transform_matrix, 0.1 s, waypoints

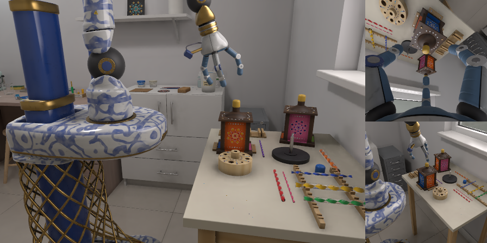R 415 115 255, 32 11 -94, -2 99 11, 102, tips 0 -60 147, 51 29 147, -51 29 147. Base. Camera 463 -757 363, -20 94 -28, 98 21 -2
matrix: -0.949 -0.016 0.316 0.415 0.019 0.994 0.108 0.115 -0.316 0.109 -0.943 0.255; gripper: 0.102; thumb: 0.000 -0.060 0.147; index: 0.051 0.029 0.147; middle: -0.051 0.029 0.147
base: 0.000 0.000 0.000

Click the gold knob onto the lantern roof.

matrix: -0.882 -0.038 0.470 0.392 0.038 0.988 0.152 0.108 -0.470 0.152 -0.870 0.278; gripper: 0.142; thumb: 0.000 -0.080 0.147; index: 0.070 0.040 0.147; middle: -0.070 0.040 0.147
base: 0.001 0.000 0.001
